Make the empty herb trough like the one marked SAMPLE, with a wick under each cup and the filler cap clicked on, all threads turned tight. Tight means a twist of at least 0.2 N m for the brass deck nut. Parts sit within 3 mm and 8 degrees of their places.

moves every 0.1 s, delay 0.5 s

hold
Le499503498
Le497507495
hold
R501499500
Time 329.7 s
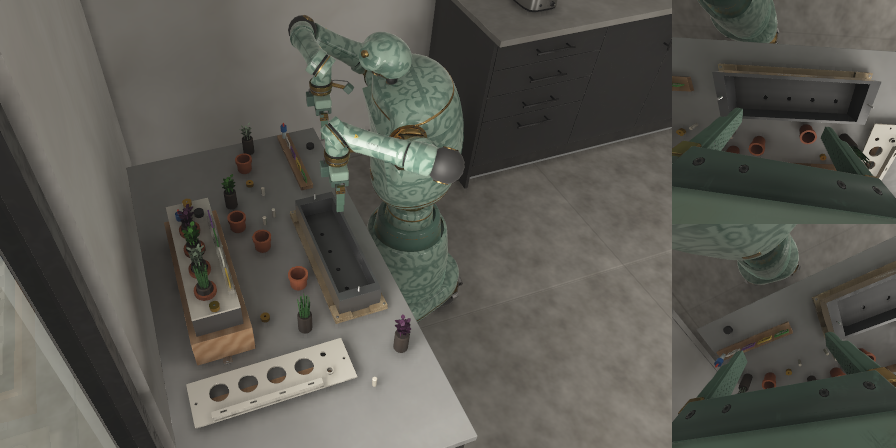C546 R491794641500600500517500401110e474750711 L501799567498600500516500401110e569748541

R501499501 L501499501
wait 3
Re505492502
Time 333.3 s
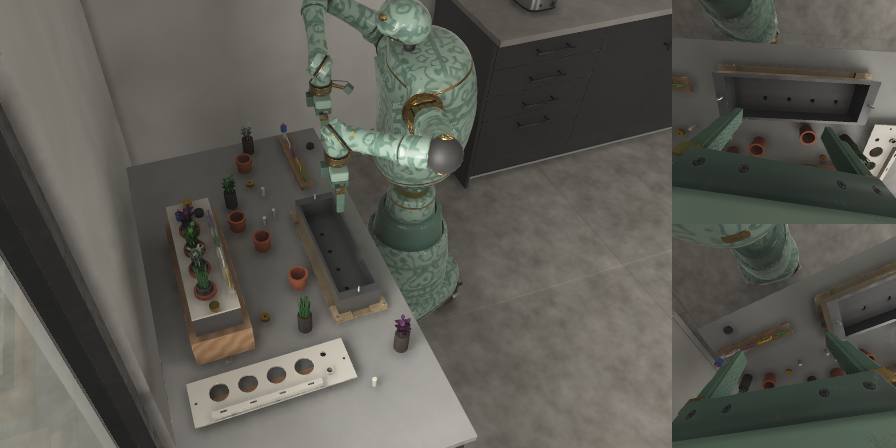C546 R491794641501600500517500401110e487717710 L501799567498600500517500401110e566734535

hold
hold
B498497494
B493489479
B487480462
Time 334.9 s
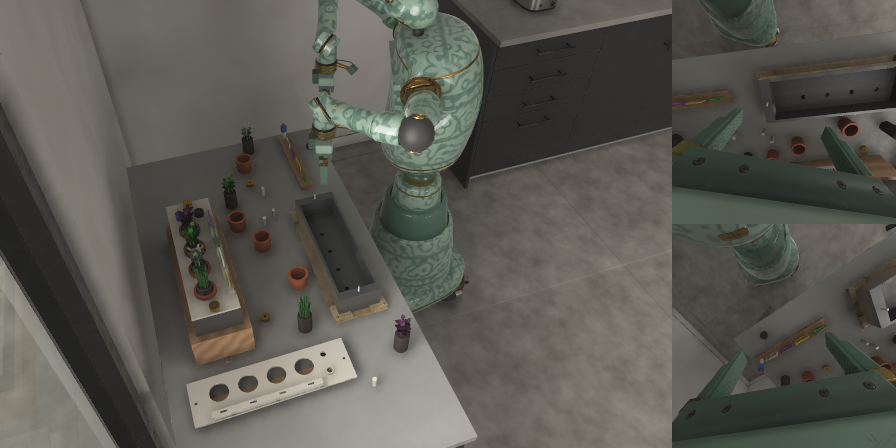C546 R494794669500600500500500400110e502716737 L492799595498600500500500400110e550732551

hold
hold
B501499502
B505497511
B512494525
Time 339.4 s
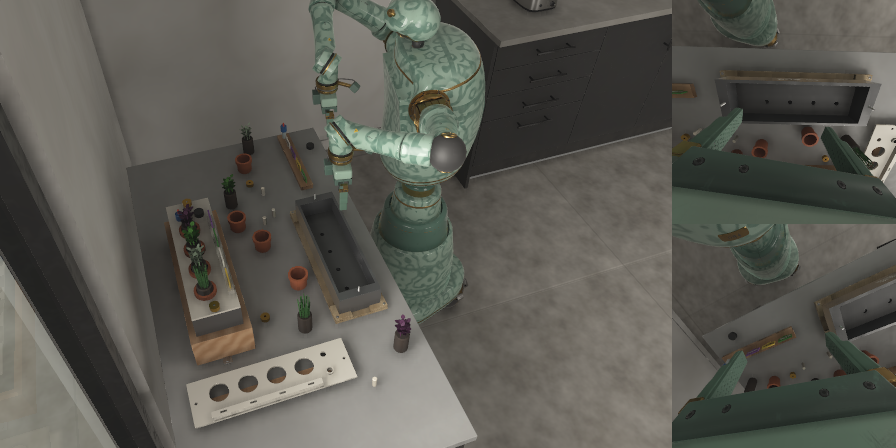C546 R497794644500600500511500401110e497716713 L503799570498600500511501401110e566733534

hold
hold
hold
hold
L500500498500499500500
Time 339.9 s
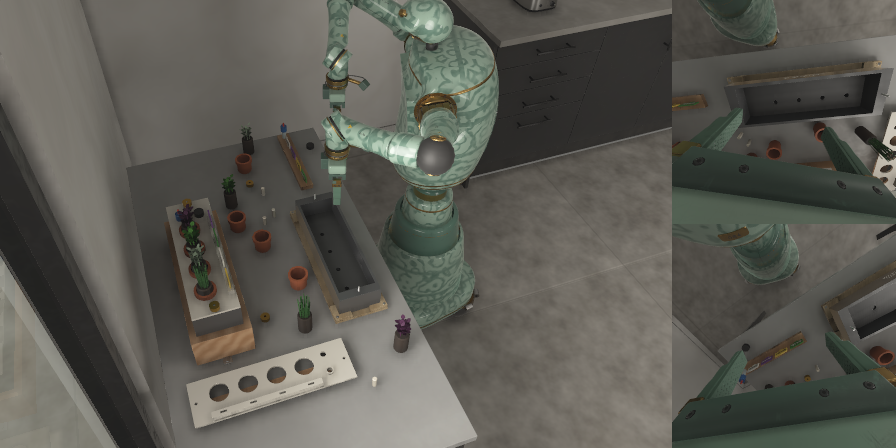C546 R503794648500600500501500400110e510716717 L501799574498600501501501400110e559733532

L501500496501498500500
L502501494502497501500e508505497
L502501492502497501500
L502502491502496501500
L502503491503495501500e512512494
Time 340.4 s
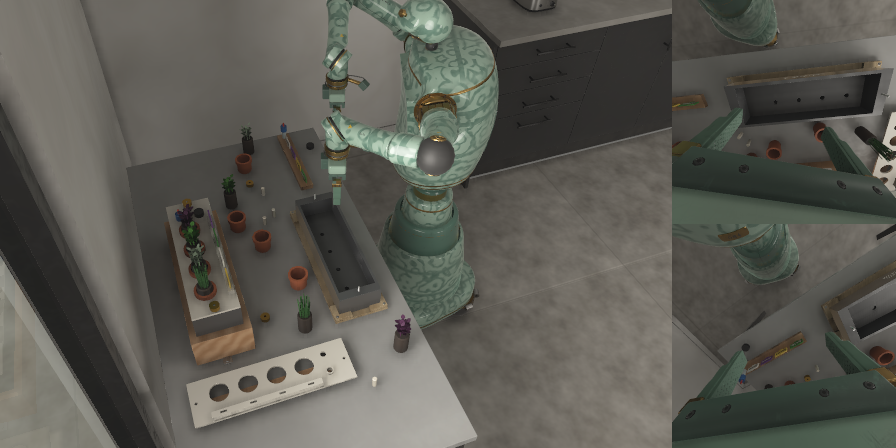C546 R503794648500600500501500400110e510716717 L501799574498600501501501400110e560733532

L503505491505495501500e512513495
L503507492505495501500e512517494
L502508494506496501500e508520495
L500510497506497500500e507522494
L499512501507498500500e503525495
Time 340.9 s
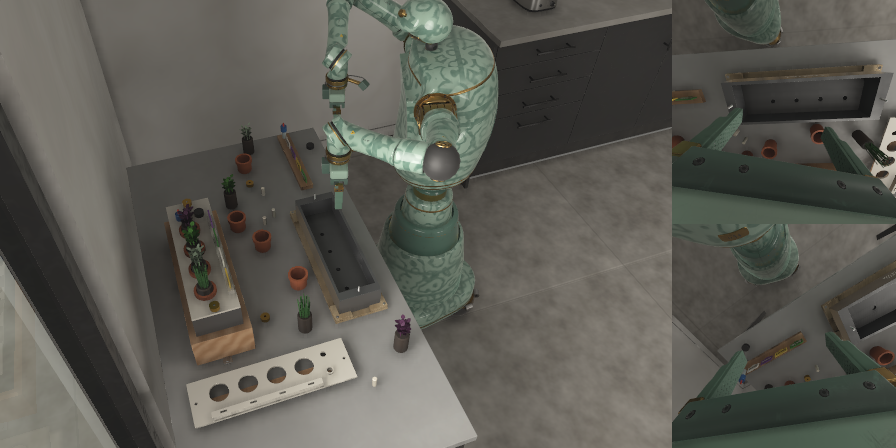C546 R503794648500600500501500400110e510716717 L501800571497600504506504400110e564737530

L498513505507499500500e502527495
L496513509507500500500e498528496
L494513513507502500500e491527498
L492512517506504500500
Re500500500 L490512520505506500500e482523501
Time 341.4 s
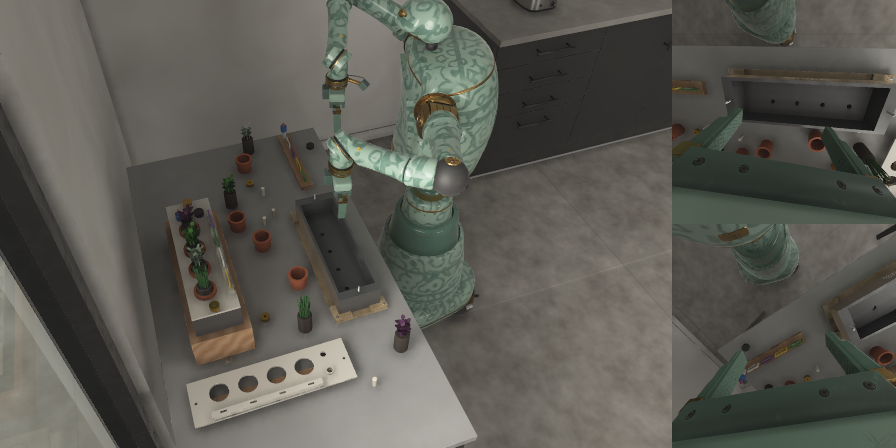C546 R503794648500600500501500400110e510716717 L502804567495599514514515402110e569746526

L489510523504508500500e478519502
L487507526503509500500e473514504
L488506525501510500500e471509506
L489504522499510501500e473505507
L489502521497510501500e473500507
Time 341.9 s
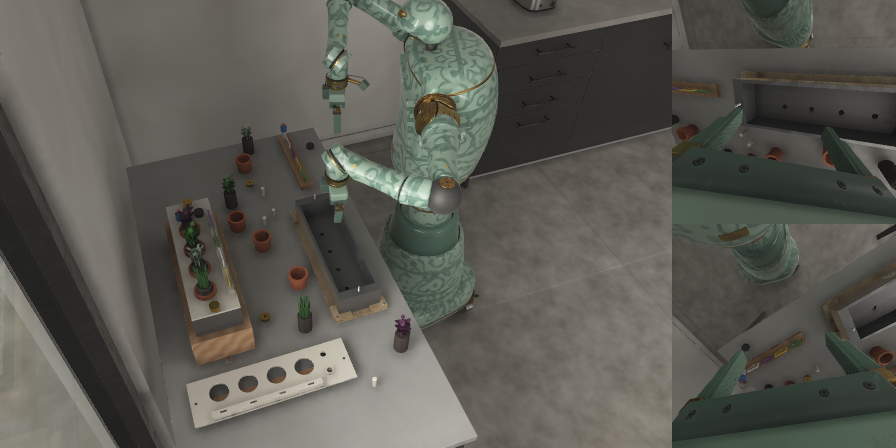C546 R503794648500600500501500400110e510716717 L499811572495596527512527405110e566761525

L489500518495510501500e471494509
L489498515494510501500e473490509
L490497511493509501500e476487509
L491496507492508502500e478485510
L491495504492507502500e482484509
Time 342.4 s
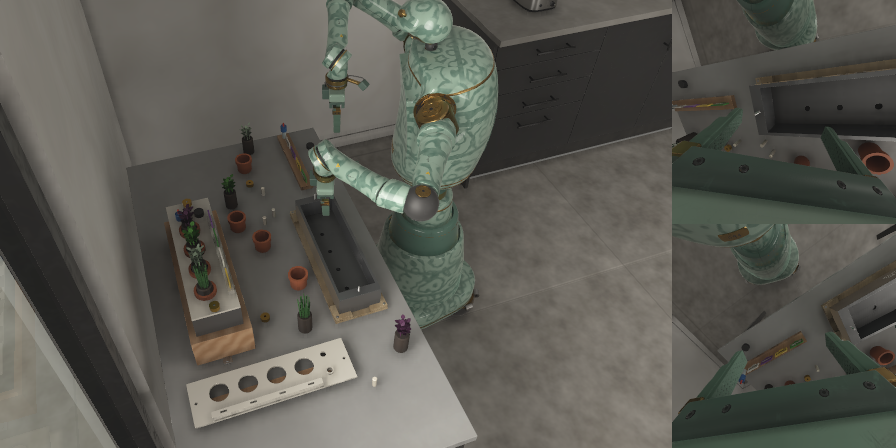C546 R502794648500600500501500400110e510716717 L493815585500595531496531405110e553768527

L492494502492506502500e484483509
L493494499492505502500e488482508
L494494497492504502500e490485507
L495494497493503502500e492485506
L496496497495502501500e494488505
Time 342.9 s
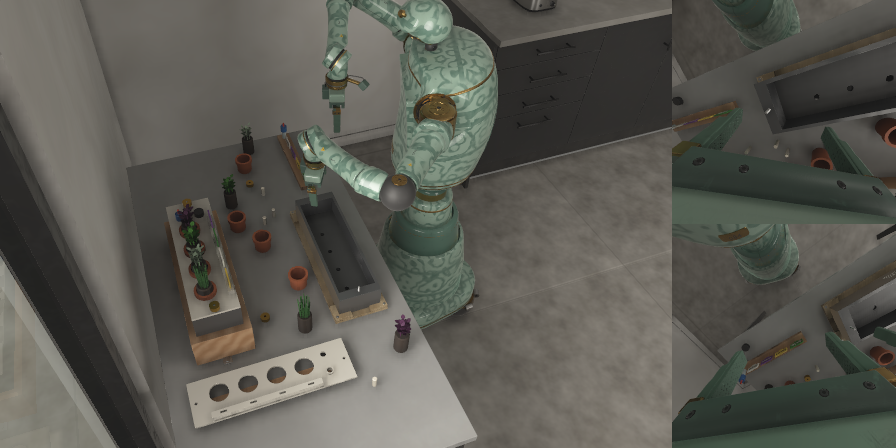C546 R502794648500600500501500400110e510716717 L487814592503598519479519404110e539762532

L496495497496502501500e496490504
Le498496501
L500499499499500500500
hold
hold
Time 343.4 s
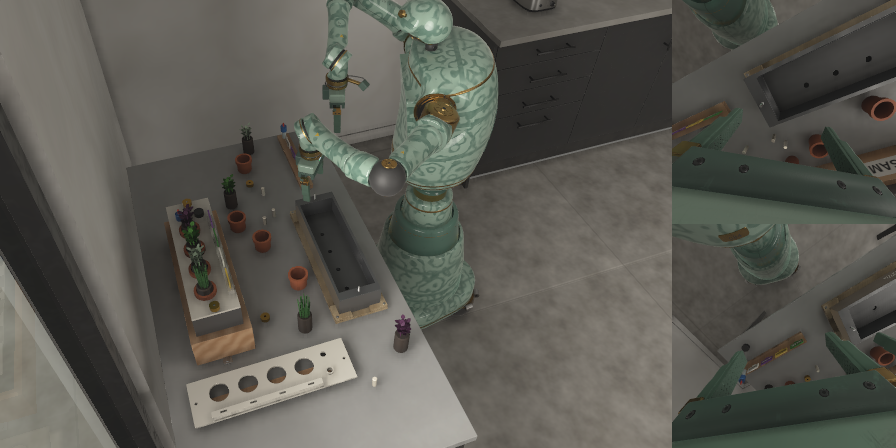C546 R503794648501600500501500400110e510717717 L483812592501600504470504405110e532754536

hold
hold
hold
hold
L501499501
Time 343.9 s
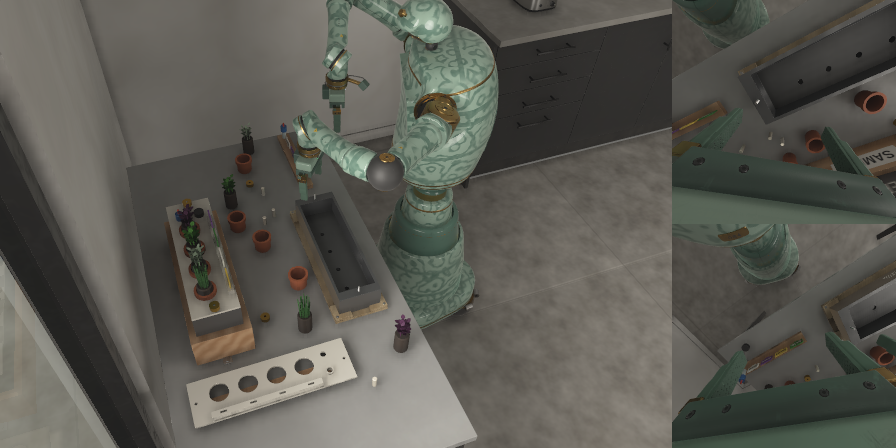C546 R503794648500600500501500400110e510716717 L482810591500600500468500405110e531751538

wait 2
R500500502 L499501501500501500500
R499501511500504500500 L493504507500504500500
R498502523500508500500 L484509515500508500460
R496503538500512500500 L474514524500513500460
R494504548500515500500 L467518530500517501460
R494504551500516500500 L465521532500518501464
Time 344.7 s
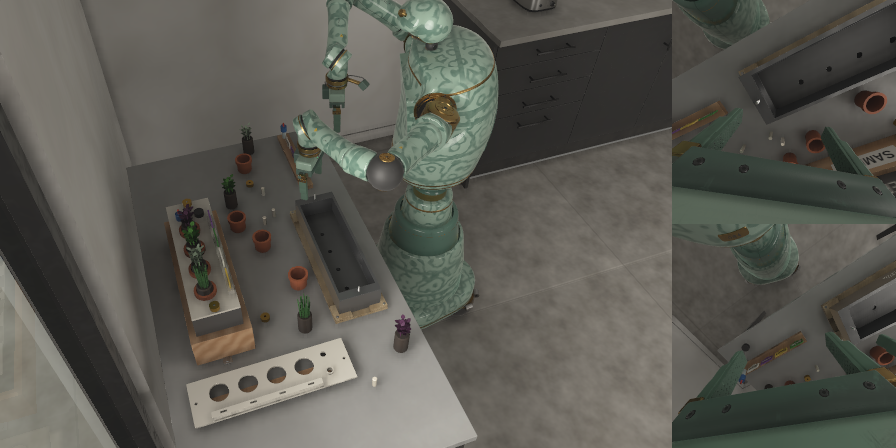C546 R503794648500600500501500400110e510716717 L482810591500600500468500405110e531751538

R494504552500517500500e511498546 L464523532500519501500
R494504552500517500500e514499544 L464523532500519501500
R494504552501517500500e516501543 L464523532500518501500
R494505553501517500500e518504543 L463525533500518501500
R494505554501517500500e520506542 L464527532500518501500
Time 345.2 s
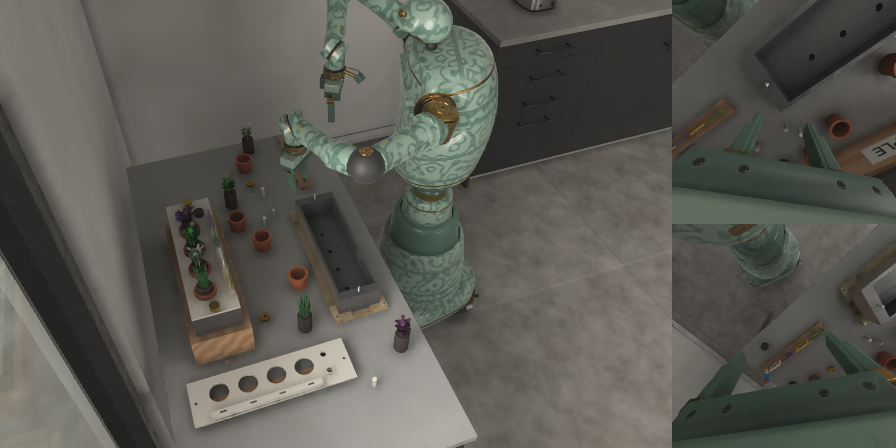C546 R500796666500600500481500402110e510715731 L470817602501600500449500414041e520753546

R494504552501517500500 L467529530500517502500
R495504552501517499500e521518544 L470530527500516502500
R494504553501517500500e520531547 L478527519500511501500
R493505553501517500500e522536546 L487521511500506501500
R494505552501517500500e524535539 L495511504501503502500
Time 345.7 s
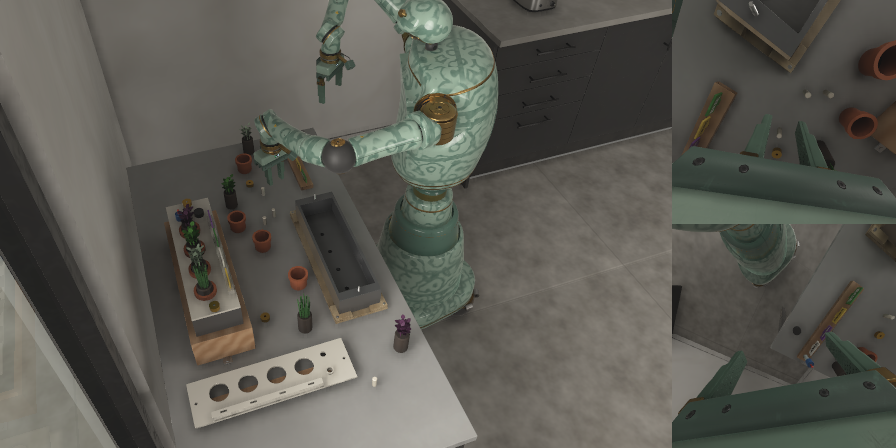C546 R496798694500600499452499413110e518716756 L451831619501600500423501436034e503763567

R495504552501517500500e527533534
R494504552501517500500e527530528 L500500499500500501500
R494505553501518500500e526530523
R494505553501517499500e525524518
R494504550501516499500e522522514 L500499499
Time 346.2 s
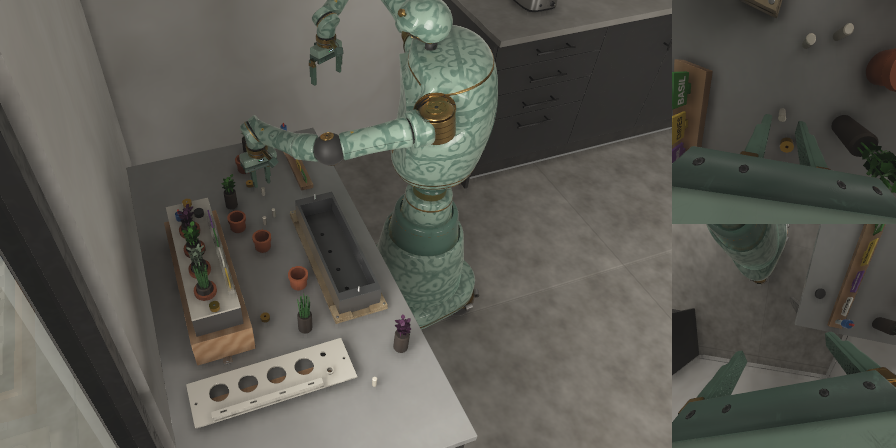C546 R493801722500600499427499432110e530728780 L439845630501600500411501453034e497774588

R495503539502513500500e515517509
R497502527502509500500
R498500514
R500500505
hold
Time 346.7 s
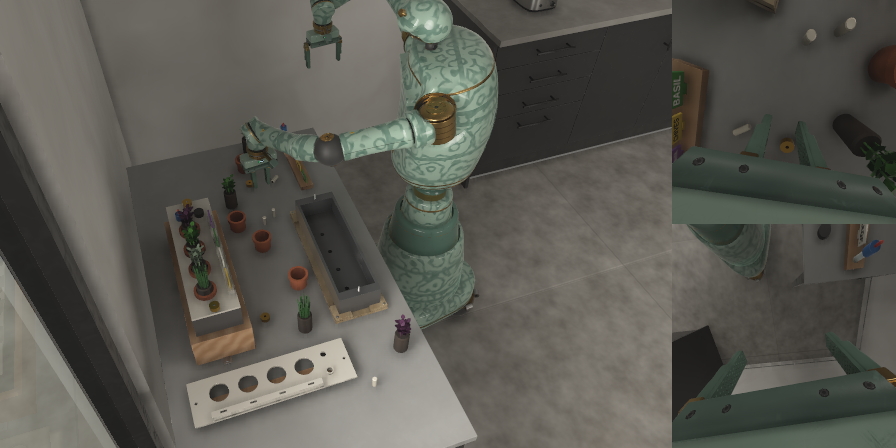C546 R489803750500600498409499458110e545744795 L439845630500600500411500454034e497775589

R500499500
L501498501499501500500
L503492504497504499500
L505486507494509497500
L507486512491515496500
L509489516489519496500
